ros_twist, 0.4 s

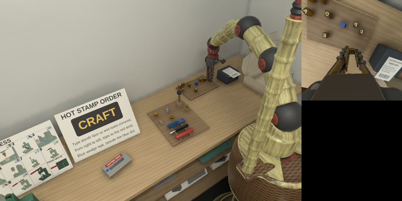R 746 -99 88, 0 0 -100, 54 -84 0, 19. Base. Camera -419 681 1113, 72 -20 -66, -34 -94 -9

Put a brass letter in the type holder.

twist: {linear: {x: -0.103, y: 0.165, z: 0.076}, angular: {x: 0.00, y: -0.01, z: 0.19}}
gripper: {position: 0.000}
cmd_vel: {linear: {x: 0.000, y: 0.000}, angular: {z: 0.000}}
